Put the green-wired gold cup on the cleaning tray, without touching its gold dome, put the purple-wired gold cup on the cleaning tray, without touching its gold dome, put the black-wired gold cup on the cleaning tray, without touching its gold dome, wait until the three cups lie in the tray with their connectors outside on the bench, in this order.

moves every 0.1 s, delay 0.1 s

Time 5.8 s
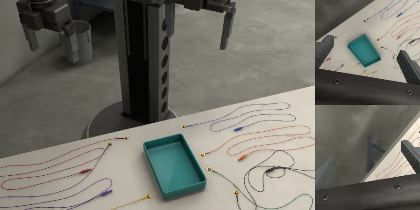C541 R440603417500600500589500455110e408513472 L522585402500600500589500455110e569497441

hold
R500502500 L500502500
R500507500e500507500 L500507500e500507500
R500514500e500515500 L500514500e500515500
R500521500e500521500 L500521500e500522500
R500527500e499525499 L500526500e500524499
R500529500e499526498 L500529500e500525498
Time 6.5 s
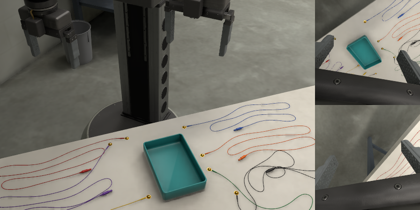C541 R440608417500600500589500455110e408518471 L522590402500600500589500455110e569502440

R500525501e500523499 L500525500e500523499
R500521500e500521500 L499521500e500522500
R500520501e500521501 L499520501e500522501
R500523501e500524500 L500523501e500524500
R499523500e500523500 L500523500e500523501
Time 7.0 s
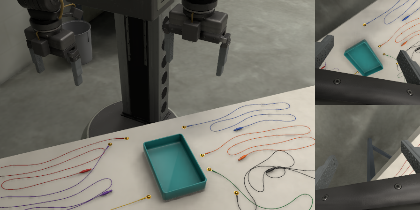C541 R440621417500600500589500455110e408530471 L522603402500600500589500455110e569514440

R499523500e500523500 L500523500e500523500
R500523500e500523500 L500522500e500523500
R500523500e500523500 L500523501e500523500
R500522500e500523500 L500522501e500523500
R500517500e500520502 L500517500e500520502
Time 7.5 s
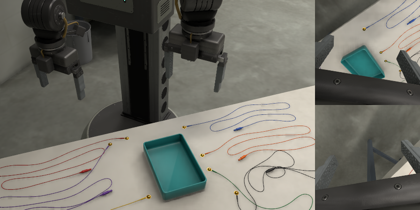C541 R440632417500600500589500455110e408541471 L522614402500600500589500455110e569525440

R500510500e500513502 L499510500e500514503
hold
hold
hold
hold
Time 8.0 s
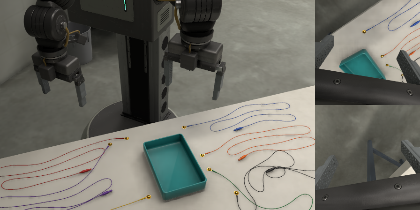C541 R440637417500600500589500455110e408547472 L522619402500600500589500455110e569531441

hold
L501501498500502500500
R500500501 L502501496500505500495
L503503492500510500500
L504504488500514500490
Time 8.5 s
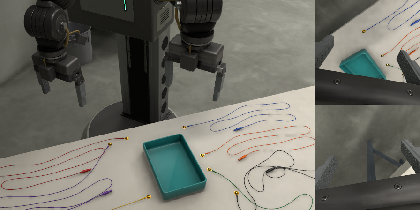C541 R440637417500600500589500455110e408547472 L523619401500600500588500453110e569531440

L506505485500518500500
L506506484500519500495
L506506484499520500500
L506506484499520500495
L507506483500520499500
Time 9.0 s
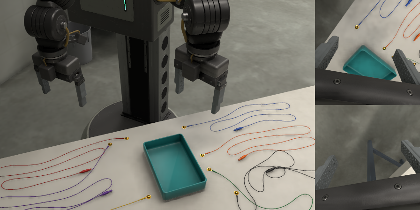C541 R440637417500600500589500455110e408547472 L525622394500600500571501429095e567532438

L506506483500520499495
L506506483500520500500
L506506484499520500495
L507506484499520500500
L506506483500520500495e496506492
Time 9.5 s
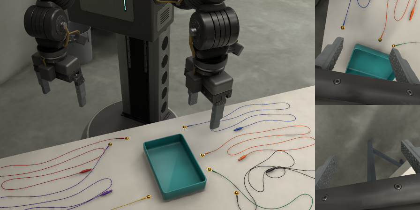C541 R440637417500600500589500455110e408547472 L528625386500600500542500409080e564533434

L506506483500520500500e496507491
L506506483500520500495
L506506484500520500500
L506505484500520500495e494506492
L506506483499520500500e495507491
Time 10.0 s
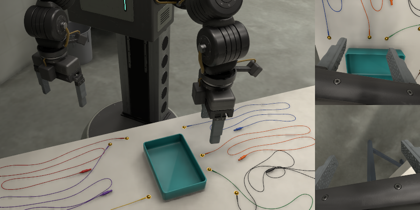C541 R440637417500600500589500455110e408547472 L531628378500600501509501400070e561535430

L506506483499520500495e494506492
L507506483500520500500e494507491
L507506483500520500495e495510490
L506506484500520500500e494509490
L506506484499520500496
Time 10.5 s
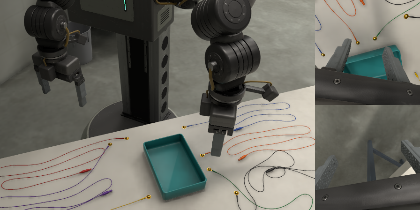C541 R440637417500600500589500455110e408547472 L535631369500600500475500403055e558539425

L506505485499519500500
L505505486499517500500
L504503490500512499500
L502502493500508500500
L501501497
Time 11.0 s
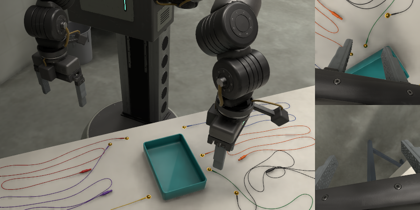C541 R440637417500600500589500455110e408547472 L537634362500600500447500415051e554542422

hold
hold
hold
hold
L499504500500501500475
L498510501500501500461
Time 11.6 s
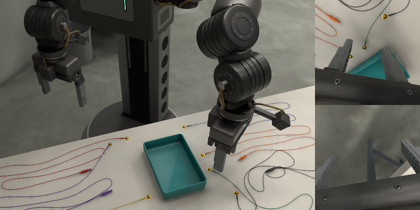C541 R440637417500600500589500455110e408547472 L538634361500600500445500417051e553542421

L497517503
L497522503500501499500
L497522503
L497519502
L498514501
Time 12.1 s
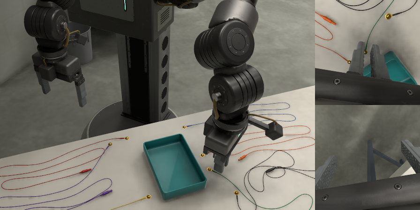C541 R440637417500600500589500455110e408547472 L536642362501600500443501418012e554546419

L500510501
L500508500
L500507500
hold
hold
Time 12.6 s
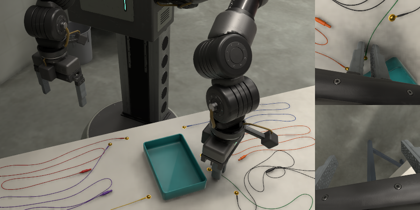C541 R440637417500600500589500455110e408547472 L536648362501600500443500418012e554549418

hold
L500501500500500500488
hold
hold
hold
L500498501
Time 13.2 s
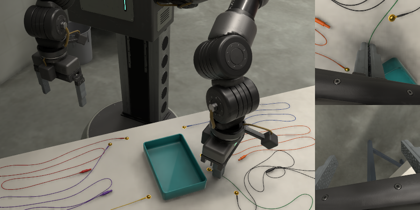C541 R440637417500600500589500455110e408547472 L536648362500600500443500418002e554549418

L500493501
L500483500
L500472500
L499470500
L499475501
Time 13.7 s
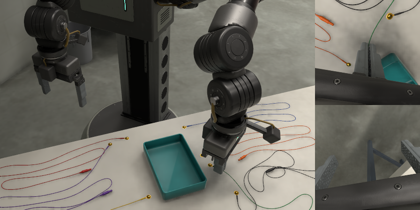C541 R440637417500600500589500455110e408547472 L536642362500600500443500418002e554546419

L500485500
hold
hold
hold
hold
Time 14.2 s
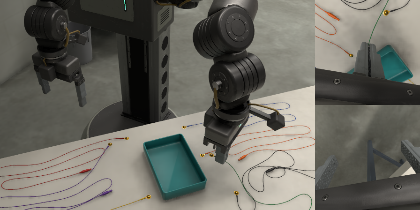C541 R440637417500600500589500455110e408547472 L536635362500600500443500418002e553542421

L494498503
L487497506e501501500
L474495510e500501500
L463496515e498502498
L454497519e493501497
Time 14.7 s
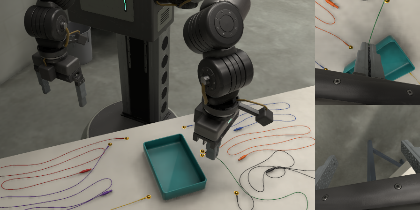C541 R440637417500600500589500455110e408547472 L529634365500600500443500418002e553542421

L451500521e491504494
L457508518e491509491
L468517513e493513489
L484525507e496514490
L495527502
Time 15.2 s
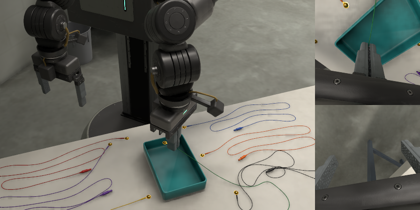C541 R439637417500600500589500455110e408547472 L510638373501600500443500418002e549545418

L502521499
L503513498500500501523
L503506498
L501502499
hold
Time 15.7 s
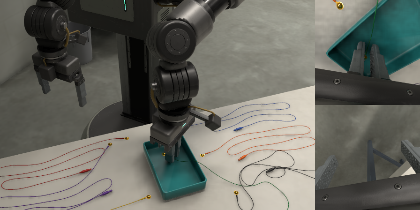C541 R440637417500600500589500455110e408547472 L510646373500600500443500418018e549550415

hold
hold
hold
hold
hold
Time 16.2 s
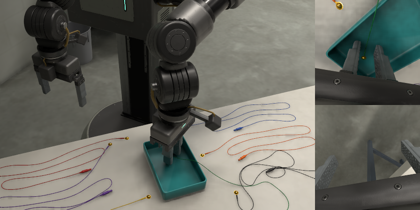C541 R440637417500600500589500455110e408547472 L510646373500600500443500418025e549550415

L500494500
L500486500
L500472500
L498463501500502500503
L492461502499507499500e492480510
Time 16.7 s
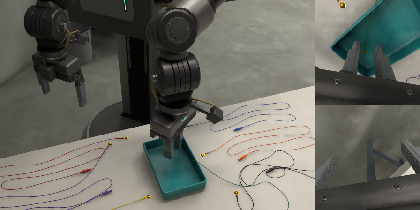C541 R440637417500600500589500455110e408547472 L510639373500600500443500418025e549547417

L486467503499513498504e489487505
L482480503498517497500e486492501
L480491502498519497503e484494500
L479499503497520497500e485498497
L479502503497520498503e488502495
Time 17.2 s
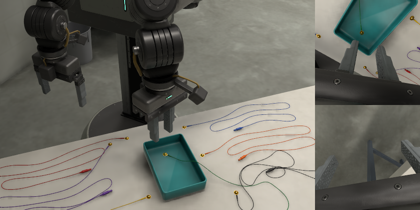C541 R440637417500600500589500455110e408547472 L503627374503600497425500434032e544541420

L479504503497520498500e489502496
L479505503497519498500e487501497
L479504503497519498500e489502497
L479504503497520499505e493506494
L479504503497520499500e495509493
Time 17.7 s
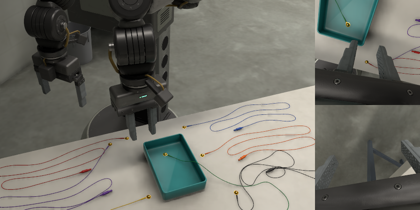C541 R440637417500600500589500455110e408547472 L493629375504599490407500463040e538541418

L480504503496519499500e496510493
L479504503496520500500e496511493
L479504503496520500505e496511493
L479504503496520500500e495511493
L479504503496519500503e496510494
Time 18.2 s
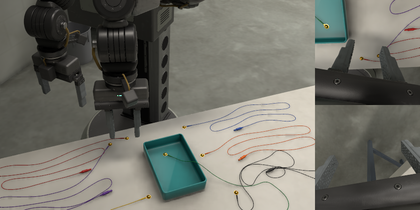C541 R440637417500600500589500455110e408547472 L482631377501599483400500496045e535546414

L479504503497519501500e496510494
L480504503497519501500e497510494
L481504502497518501500e497509495
L483504502497517501503e498508496
L487502502497513501500e498506497
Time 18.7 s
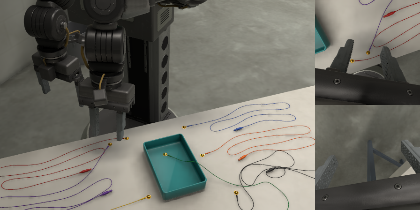C541 R440637417500600500589500455110e408547472 L473633378494597478404500528051e533551412

L491501502498508501500e500504498
Le500502499
L499500500500501500500
hold
hold
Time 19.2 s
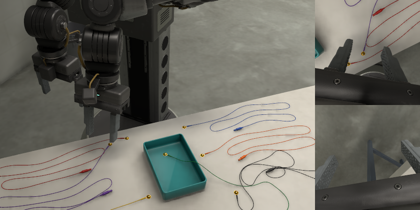C541 R440637417500600500589500455110e408547472 L470634378491597477407500538051e533552411

hold
L500504502500501500476
L500509503500501500462
L501517504500501500500
L502521504500501500500
L502522504500502500500
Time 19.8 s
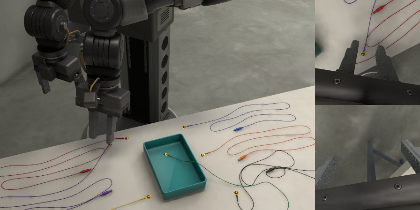C541 R440637417500600500589500455110e408547472 L470638379491597477408500539024e533554410

L501518503
L501513502
L500510501
L500508500
L500507500e500507497
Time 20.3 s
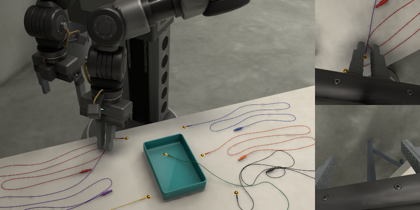C541 R440637417500600500589500455110e408547472 L470646380490597477409500540013e533558408

hold
hold
hold
L500501500500500500497
hold
hold
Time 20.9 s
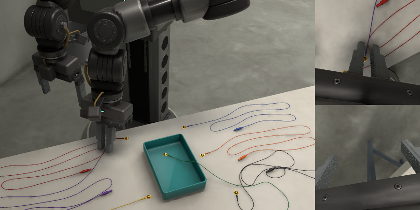C541 R440637417500600500589500455110e408547472 L470647380490597477408500540010e533560408

L500501500500500500497
hold
L500501500500500500497
L500500500
L500495500
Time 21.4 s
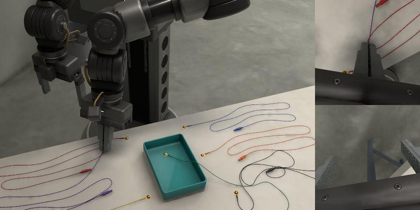C541 R440637417500600500589500455110e408547472 L470647380490597477408500540002e533560408

L500488500500500500508
L500477500
L500471500
L500472500e500479510
L500480501500500499508e498482509
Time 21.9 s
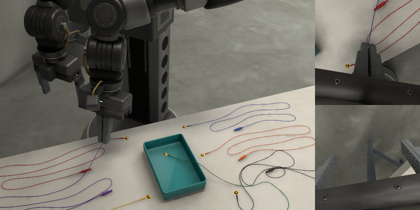C541 R440637417500600500589500455110e408547472 L470638380490597477408500540002e534555410

L500490500e498489505
L500496500
hold
hold
hold
L505499498500502500500
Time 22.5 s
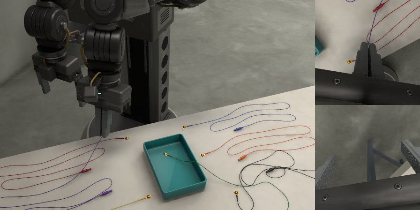C541 R440637417500600500589500455110e408547472 L470634380491597477408501540002e533550412

L511498494500505500500
L523497488500511501500
L534496484501515501500
L542497480501518500500
L545498479500520500500e540509507
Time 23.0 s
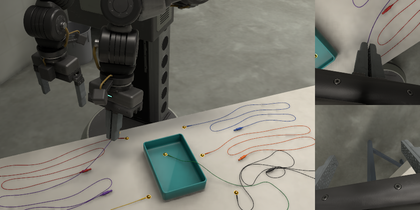C541 R439637417500600500589500455110e408547472 L478633376487597479414500552002e542551413

L546500478499521500500e539512508
L547500478499521500500e534511508
L547500478500521499500
L546501478500520499500
L542507480500518500500
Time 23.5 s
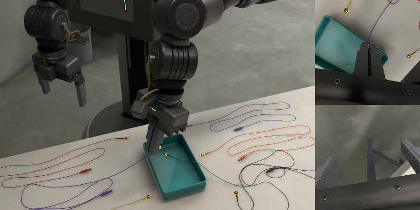C541 R440637417500600500589500455110e408547472 L501633366481597485437500578002e560555417

L534515484500516500500
L520523489500510500500
L506527495
L498523498
L496515499499500500522
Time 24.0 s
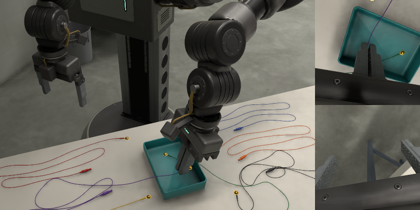C541 R440637417500600500589500455110e408547472 L514641358478597490455499590002e564560417

L497507499
hold
hold
hold
hold
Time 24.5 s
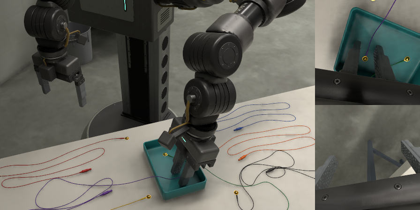C541 R440637417500600500589500455110e408547472 L513645358478597489455500590024e564562416

hold
hold
L500493500e500500500
L500485500e499496501
L500472500e498488504
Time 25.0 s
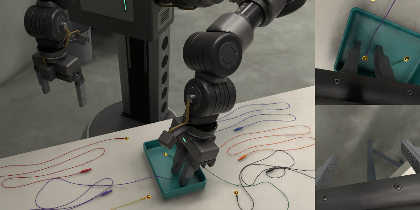C541 R440637417500600500589500455110e408547472 L513645358478597489455500590024e564562416

L501463500500499499503e496481506
L506462497501493498500e493481505
L512469494502487497506
L517482491503483497500
L519493490503481496503
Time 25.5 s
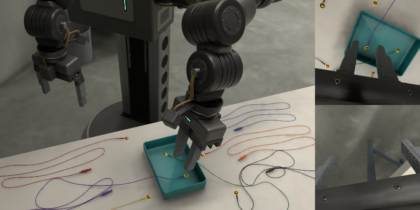C541 R440637417500600500589500455110e408547472 L516629357480597488448500585030e562554418

L519501490503480496500
L518504491503480496504e489496497
L519505491503480497500
L519505490503481497503
L519505490504481497500
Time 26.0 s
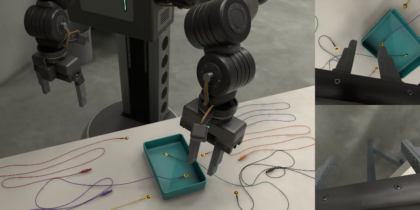C541 R440637417500600500589500455110e408547472 L525629352490599488423500564037e557552417

L519505490504481497503e482500493
L518505490504480498500
L519504490504480498503
L520505491504480498500
L519506490504481498503e479509490
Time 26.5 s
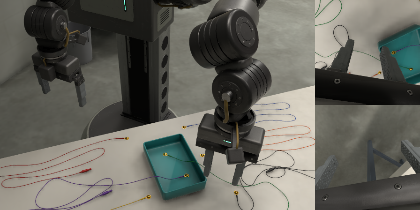C541 R440637417500600500589500455110e408547472 L534631347497600494406499535046e549554413

L518506491504482499500e479509491
L515504492503484499500e479508491
L511502494502488499500e485508494
L507501496501492499500e491506496
L504500498e496503498
